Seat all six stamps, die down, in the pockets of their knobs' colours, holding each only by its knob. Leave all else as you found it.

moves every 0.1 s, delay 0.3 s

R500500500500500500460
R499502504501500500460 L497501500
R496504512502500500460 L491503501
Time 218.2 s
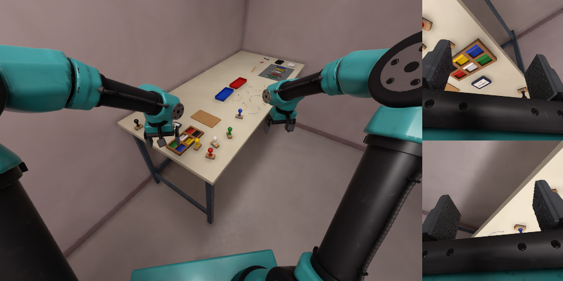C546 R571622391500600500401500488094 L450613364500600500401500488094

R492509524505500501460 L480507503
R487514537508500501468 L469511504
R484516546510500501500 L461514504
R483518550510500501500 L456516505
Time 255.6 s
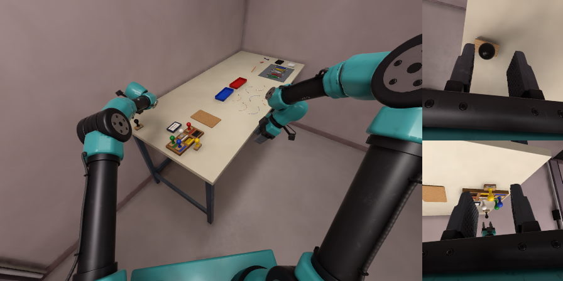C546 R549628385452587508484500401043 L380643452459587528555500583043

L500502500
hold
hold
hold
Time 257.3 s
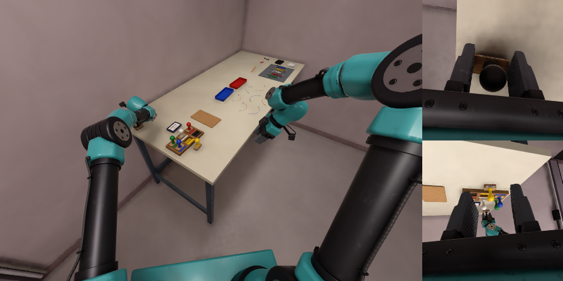C546 R549628385452587508484500401043 L378661453460587530560500580043

hold
hold
hold
L500498500
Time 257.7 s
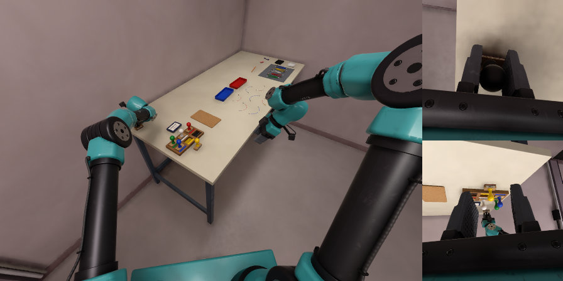C546 R549628385452587508484500401043 L378661453460587530560500580026

L501493500
L505486499
L516478497
L528473495
L539475493
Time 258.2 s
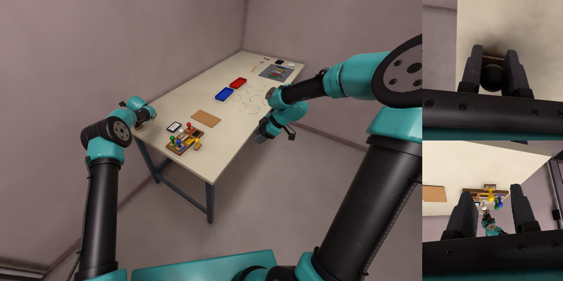C546 R549628385452587508484500401043 L378660453460587530560500580026

L546482492500499500500
L550487491
L549489491
L550489491
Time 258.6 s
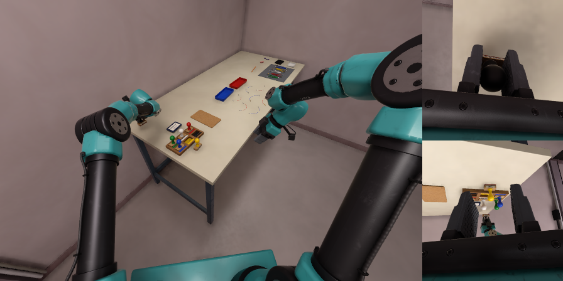C546 R549628385452587507484500401043 L389650451460587530560500580026

L550489491500499500500
L550489491
L549489491
L549489491
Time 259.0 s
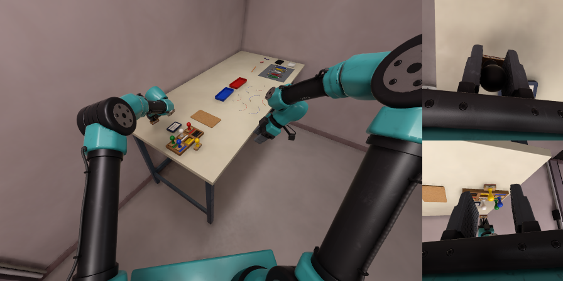C546 R549628385452587507484500401043 L411644447460586530560500580026

L550489491499499500500
L550489491
L549491491
L550494491500499500500
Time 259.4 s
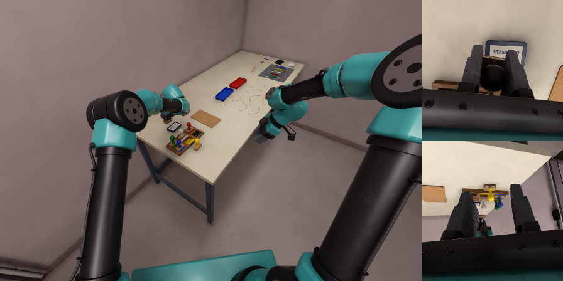C546 R549628385452587507484500401043 L436639442459586530559500581026

L550501491
L541517492
L531532494
L519538497
